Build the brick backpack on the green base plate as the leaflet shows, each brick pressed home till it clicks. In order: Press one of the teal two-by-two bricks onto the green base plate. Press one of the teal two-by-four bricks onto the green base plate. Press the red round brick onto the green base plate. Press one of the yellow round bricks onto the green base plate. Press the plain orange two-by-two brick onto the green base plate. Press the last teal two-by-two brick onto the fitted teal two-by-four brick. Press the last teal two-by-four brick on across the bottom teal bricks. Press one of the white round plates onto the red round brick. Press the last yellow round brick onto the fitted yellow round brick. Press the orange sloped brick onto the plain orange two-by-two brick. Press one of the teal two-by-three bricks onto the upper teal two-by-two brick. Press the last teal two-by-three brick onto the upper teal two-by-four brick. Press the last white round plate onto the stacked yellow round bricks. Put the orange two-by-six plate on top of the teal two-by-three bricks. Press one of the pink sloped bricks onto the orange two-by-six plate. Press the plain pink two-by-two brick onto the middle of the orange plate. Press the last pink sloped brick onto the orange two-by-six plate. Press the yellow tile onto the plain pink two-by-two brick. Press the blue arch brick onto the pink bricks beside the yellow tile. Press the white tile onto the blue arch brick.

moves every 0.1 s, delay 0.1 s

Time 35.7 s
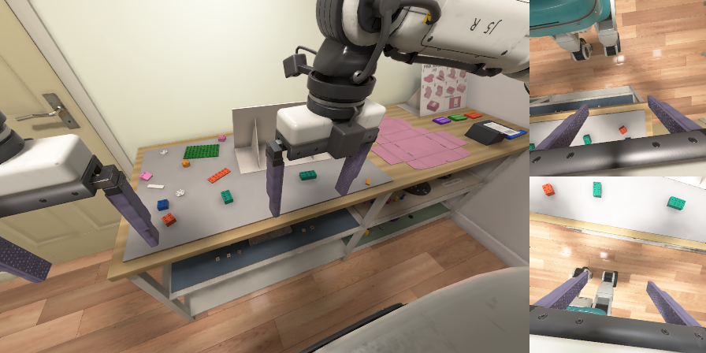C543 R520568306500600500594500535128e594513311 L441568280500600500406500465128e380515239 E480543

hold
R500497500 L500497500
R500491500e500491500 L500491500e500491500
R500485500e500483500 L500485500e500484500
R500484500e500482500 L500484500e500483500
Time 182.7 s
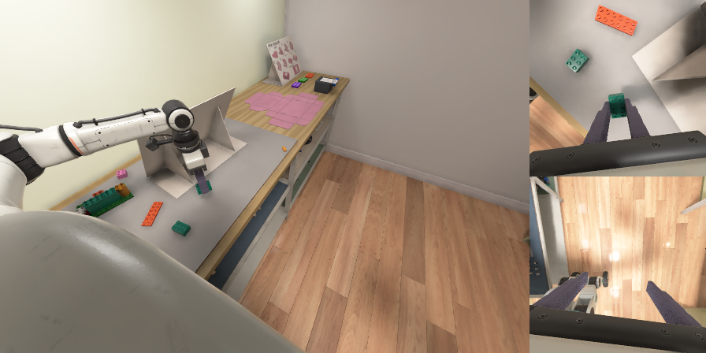C546 R611567242500600500577500437128e624529174 L447624356500600500453500588031e390551308 E530546

hold
hold
hold
hold
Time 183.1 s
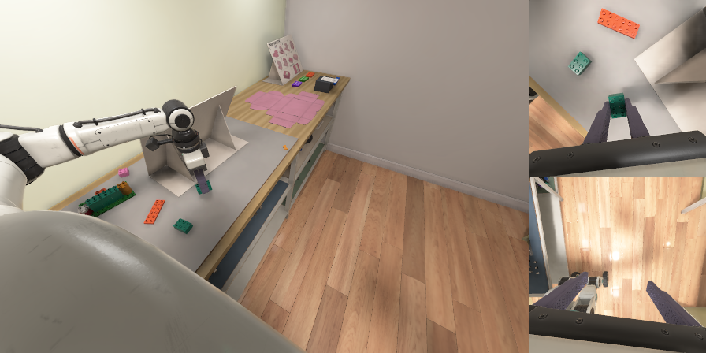C546 R611568242500600500577500437128e624529174 L447624356500600500453500588031e389551308 E530546

L495495494500499500500
L488490486500498500500
L478492475500497500500
L471496467500496500500
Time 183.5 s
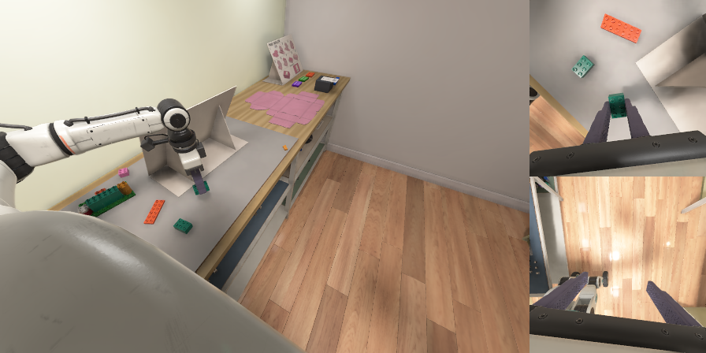C546 R611568242500600500577500437128e624529174 L445622353500600500452500588031e386548305 E530546

L467498463499496500500
L464499463499495500500
L459500469499494499500
L455499479499494499500
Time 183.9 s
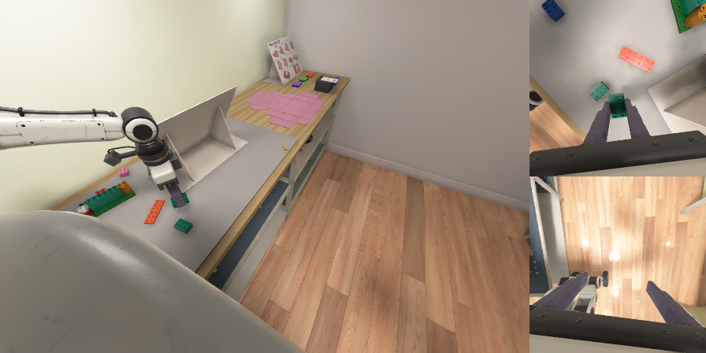C546 R611568242500600500577500437128e624529174 L430621338500600500446500584031e377527292 E530546

L451499493500495500500
L449500506500495501500e498485482
L450500515500495501500
L452499521500495501500
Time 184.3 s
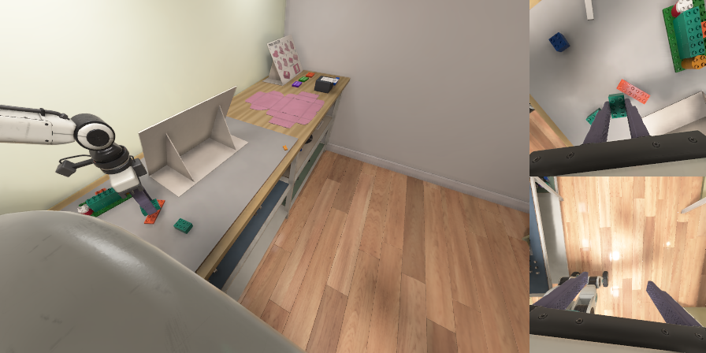C546 R611568242500600500577500437128e624529174 L409621334501600500439500579031e375513280 E530546

L453499523500495501500
L453500523500495500500
L453500524500495500500
L453500523500495501500
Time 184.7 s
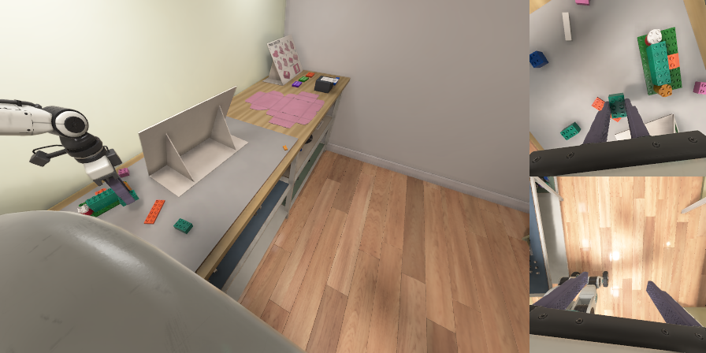C546 R611568242500600500577500437128e624529174 L388620343501600500433501574031e375515280 E530546

L455500523501495501500
L458501521501496501500
L469505515500497501500
L481508509500498501500
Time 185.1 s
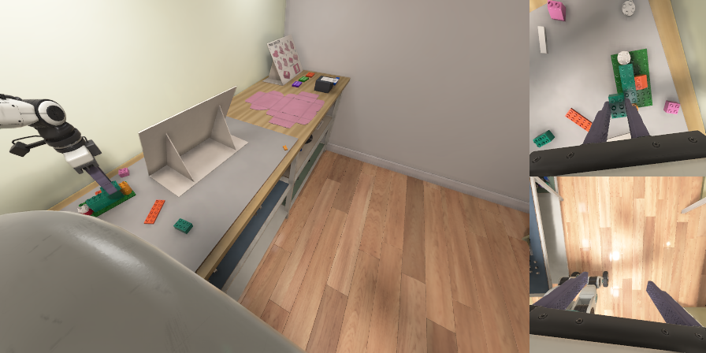C546 R611568242500600500577500437128e624529174 L369621353501600500428501570031e375522285 E530546

L491506505
L496503502
hold
hold
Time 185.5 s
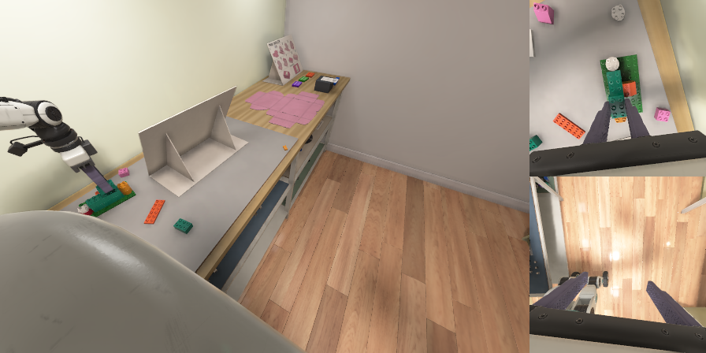C546 R611568242500600500577500437128e624529174 L363623355500600499427501568031e375525288 E530546

hold
L500502500
L500504500
L500505500
L500504500
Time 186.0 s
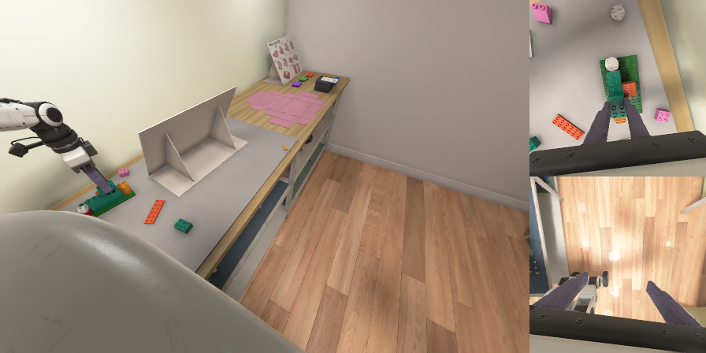C546 R611568242500600500577500437128e624529174 L363624356500600500427501568031e376526288 E530546

L501503499
L501504499
L500506500
L500508500
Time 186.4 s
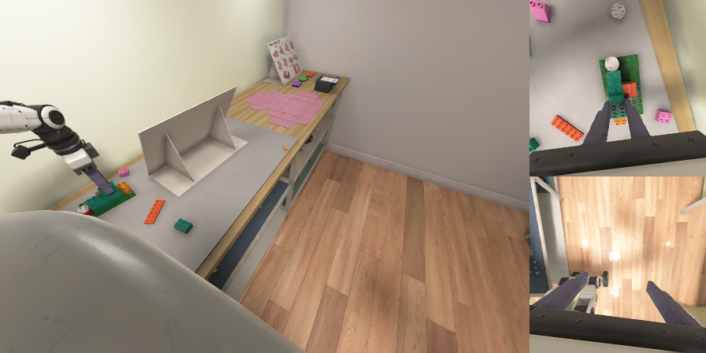C546 R611568242500600500577500437128e624529174 L363626355500600500427500568031e376526289 E530546

L500512500
L500516500
L500514500
hold
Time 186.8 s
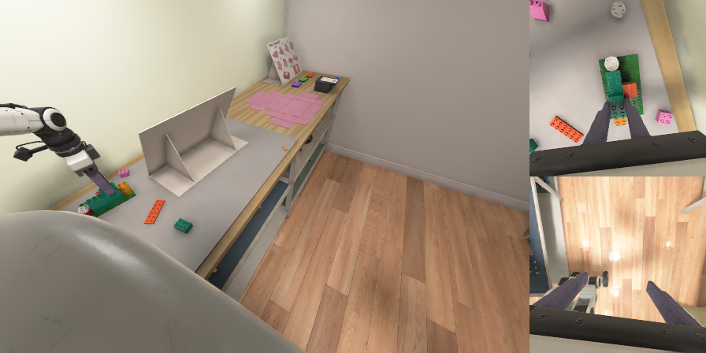C546 R611568242500600500577500437128e623529175 L363627356500600500427500568031e375527290 E530546

L500509500
L500505500
L500502500
L500501500
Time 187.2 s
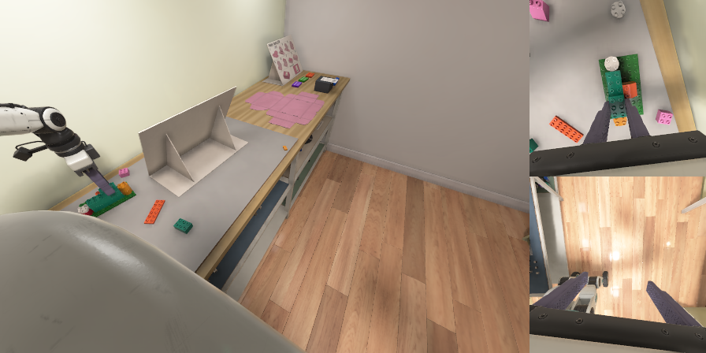C546 R611568242500600500577500437128e624529174 L363626356500600500427500568031e375526289 E530546

hold
L500500500
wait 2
L500500500500499500513
hold
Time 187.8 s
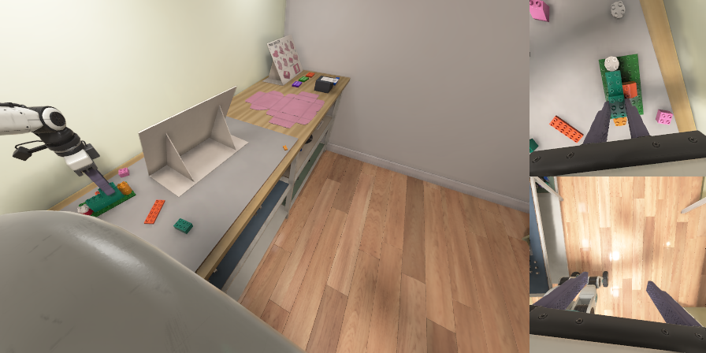C546 R611567242500600500577500437128e624529174 L363626355500600500427500568031e376526289 E530546

hold
hold
hold
hold
L500494500
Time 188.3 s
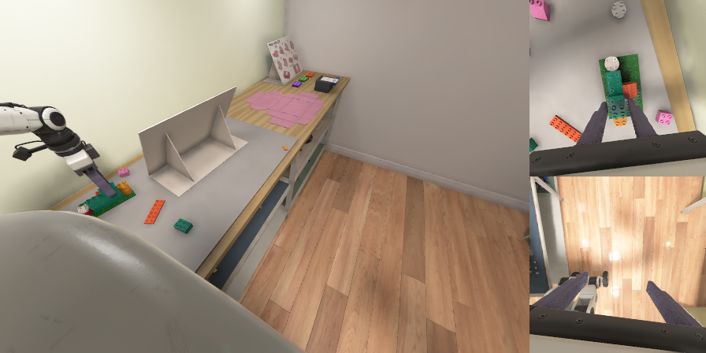C546 R611568242500600500577500437128e624529174 L363626355500600500426500568044e376526289 E530546

L500485500500501500500
L507478495500504500500
L519477487500510500500
L530483482500516500500
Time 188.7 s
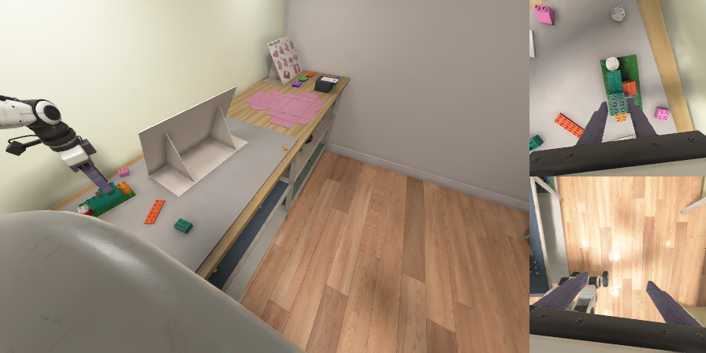C546 R611568242500600500577500437128e624529174 L365621354500600500428500570044e375523286 E530546

L538496477500521500500
L543506476500523500500
L545509477499523499500
L546509478499524499500
